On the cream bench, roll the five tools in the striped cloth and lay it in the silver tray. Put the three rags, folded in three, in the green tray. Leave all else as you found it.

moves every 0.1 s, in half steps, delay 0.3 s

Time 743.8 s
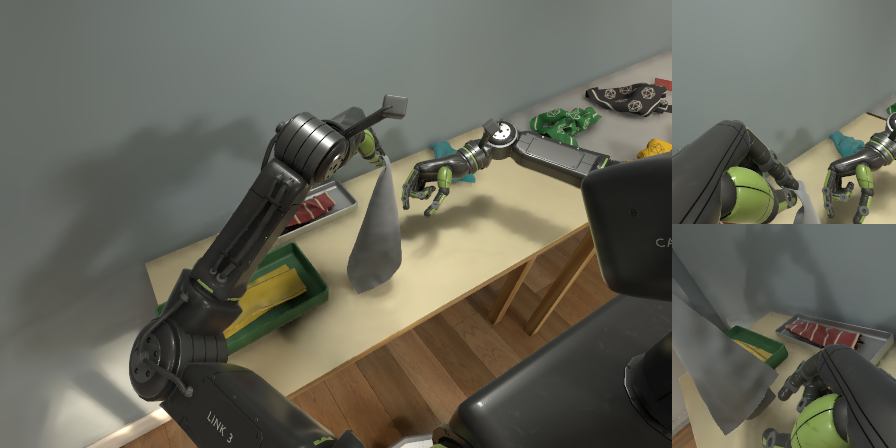C548 R543652396461552424411500546017t515524624i516570625m506543574r490540566l479539560e642625375 L519604380550582529519522404000t511459625i519450625m506455562r490457556l478458551e456617299

L500498494501482498500
L501498496501482498500
L501498496501484498500
L499496496501488498500
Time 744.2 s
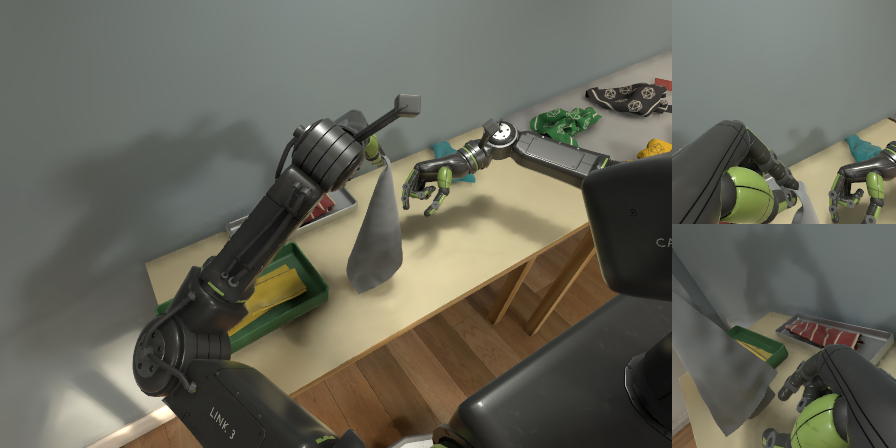C548 R543652396461552424411500546017t515524624i516570625m506543574r490540566l479539560e642625375 L519604380547581536533521408000t511459625i519450625m506455562r490457556l478458551e457617300

L499496496500492500500
L499498496500494500500
L501498498500496500500
hold
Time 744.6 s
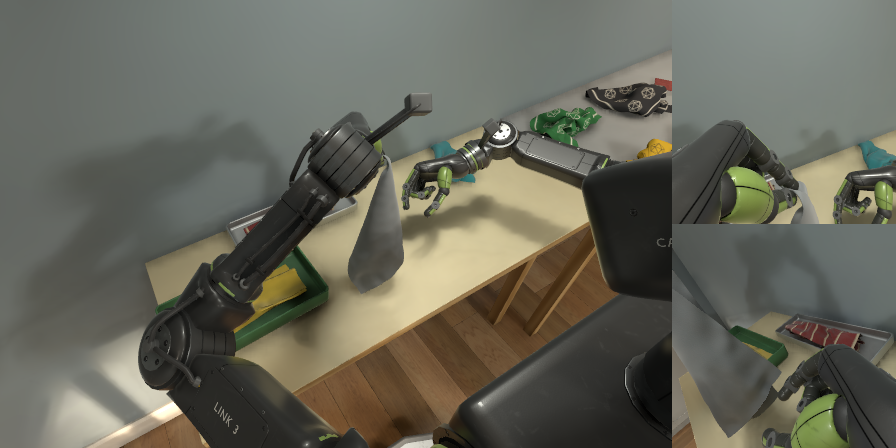C548 R543652396461552424411500546017t515524624i516570625m506543574r490540566l479539560e642625375 L519604380544580541543521412000t511459625i519450625m506455562r490457556l478458551e458617301

hold
hold
hold
hold
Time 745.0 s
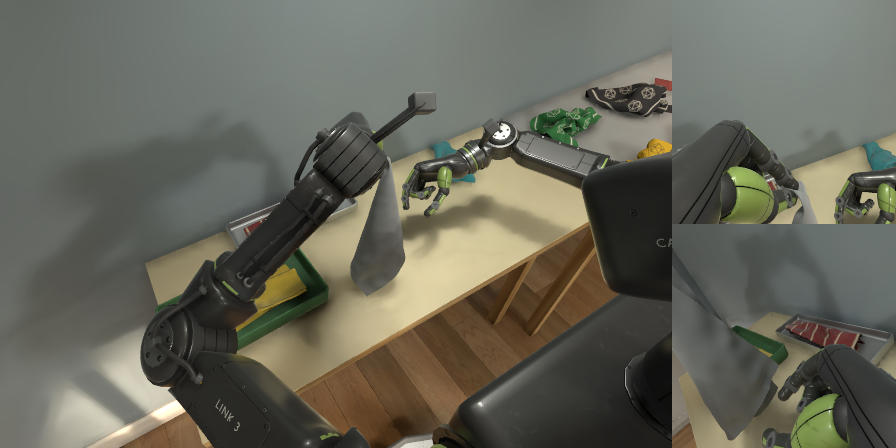C548 R543652396461552424411500546017t515524624i516570625m506543574r490540566l479539560e642625375 L519604380543580541545521413000t511459625i519450625m506455562r490457556l478458551e458616302

hold
hold
hold
hold
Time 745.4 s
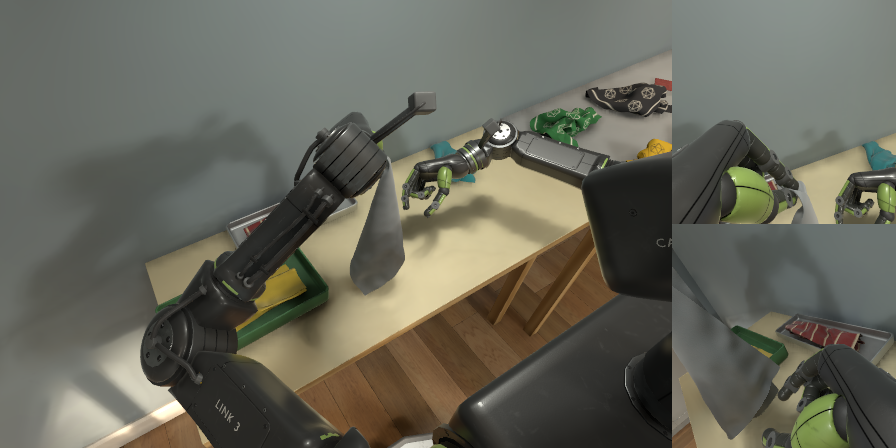C548 R543652396461552424411500546017t515524624i516570625m506543574r490540566l479539560e642625375 L519604380543580541545521413000t511459625i519450625m506455562r490457556l478458551e458616302

hold
hold
hold
hold
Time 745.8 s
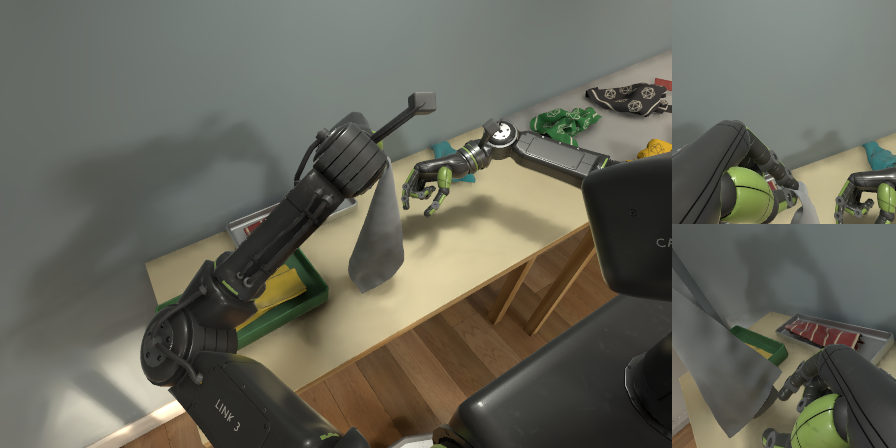C548 R543652396461552424411500546017t515524624i516570625m506543574r490540566l479539560e642625375 L519604380543580541545521413000t511459625i519450625m506455562r490457556l478458551e458616302

hold
hold
hold
hold
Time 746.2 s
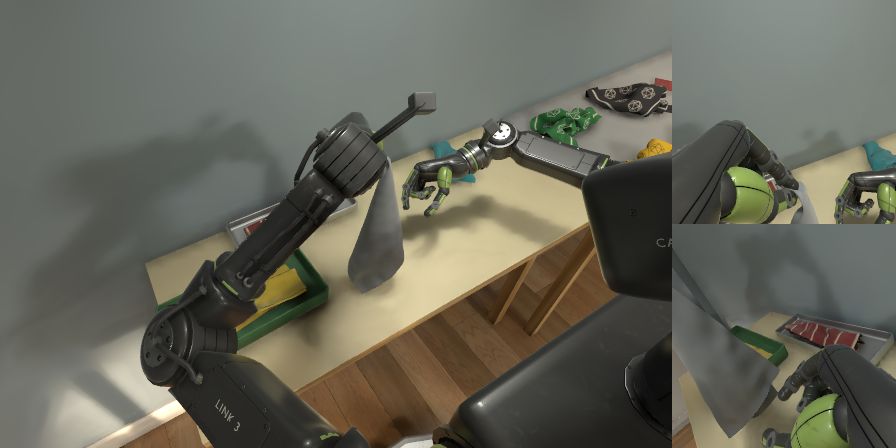C548 R543652396461552424411500546017t515524624i516570625m506543574r490540566l479539560e642625375 L519604380543580541545521413000t511459625i519450625m506455562r490457556l478458551e458616302

hold
hold
hold
hold
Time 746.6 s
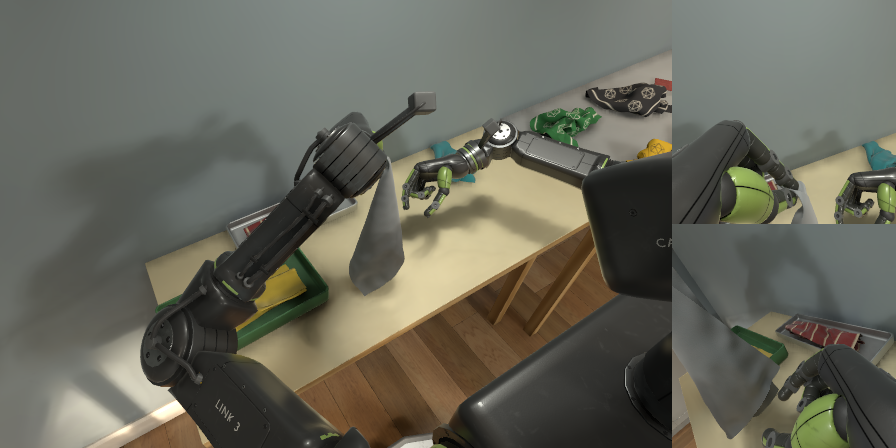C548 R543652396461552424411500546017t515524624i516570625m506543574r490540566l479539560e642625375 L519604380543580541545521413000t511459625i519450625m506455562r490457556l478458551e458616302

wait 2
R498496499503498499500t500503500i500498500
R497496501503496499500t500506499i500494499m500500498r500500498l500500498
R495496503503494499500t500503499i500497499m500500499r499500500l501500500
R492496504503492499500t500499500i499500500m500500501r500500501l500500501
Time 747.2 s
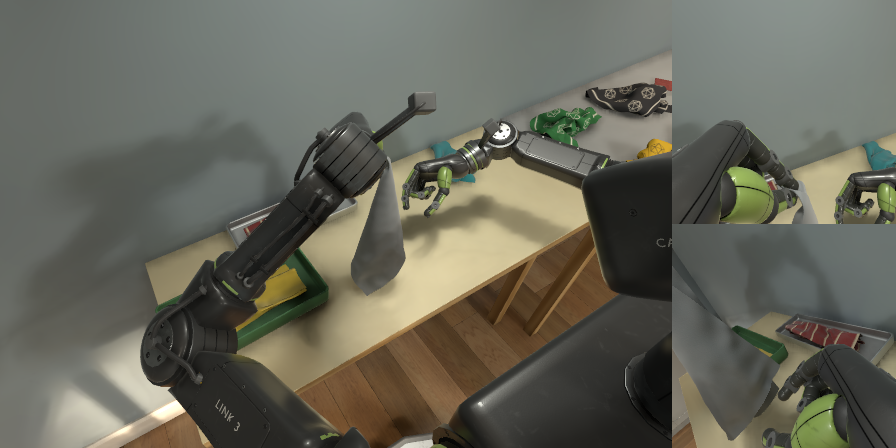C548 R543652396461552424411500546017t515524624i516570625m506543574r490540566l479539560e642625375 L519604380543580541545521413000t511459625i519450625m506455562r490457556l478458551e458616302

R491494508504490499500r500500501l500500501
R489492507505490497500m500500501
R489492507505490497500
R489494507505488497500
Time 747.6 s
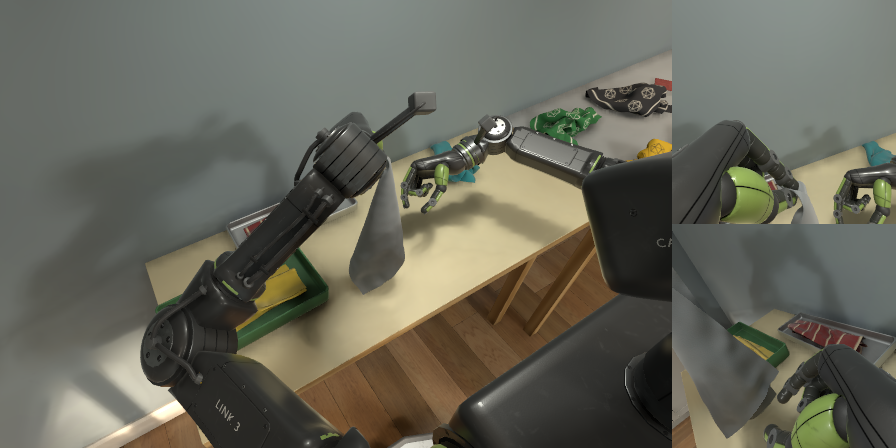C548 R542651398466554423409500541013t515527624i515567625m506543574r490540566l479539560e638625376 L519604380543580541545521413000t511459625i519450625m506455562r490457556l478458551e458616302

R489494507507488498500
R487494507507490498500
R488494505505490497500
R488492505504488499500
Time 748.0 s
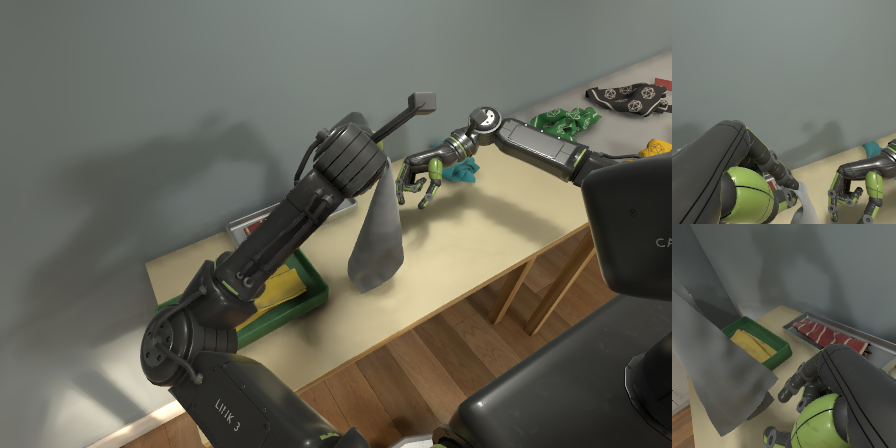C548 R540651400473558423406500533014t515526624i515568625m506543574r490540566l479539560e632624379 L519604380543580541545521413000t511459625i519450625m506455562r490457556l478458551e458616302

R488492505506488500500
R489494503507490498500
R489494503507490498500
R489494503506490500500
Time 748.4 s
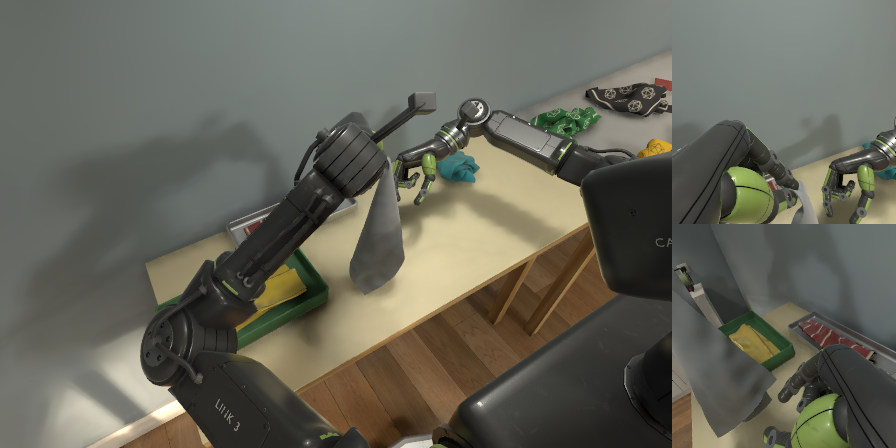C548 R538650402479561423403500526014t515526624i515568625m506543574r490540566l479539560e625623381 L519604380543580541545521413000t511459625i519450625m506455562r490457556l478458551e458616302

R487494502506488500500
R489494501505488497500
R488494498507490498500
R490494499506490500500
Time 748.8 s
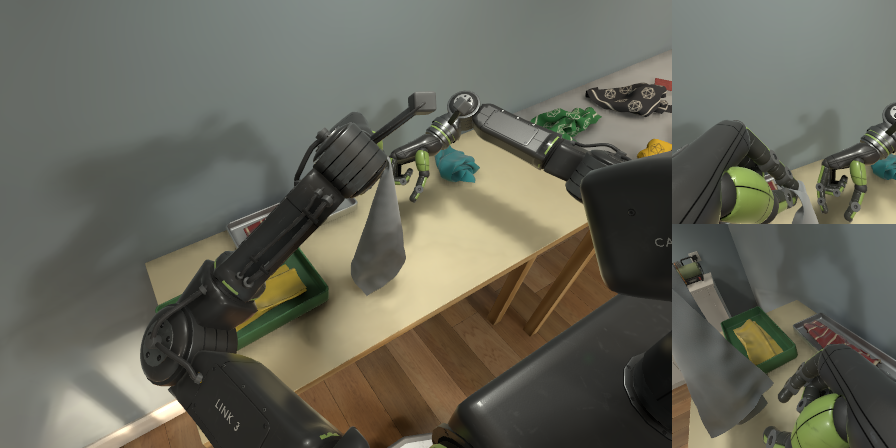C548 R535649403487565425401500517014t515526624i515568625m506543574r490540566l479539560e618621382 L519604380543580541545521413000t511459625i519450625m506455562r490457556l478458551e458616302

R490494499506490500500 L499498496
R490494499506490500500
R490494497506490500500
R489494496506488500500
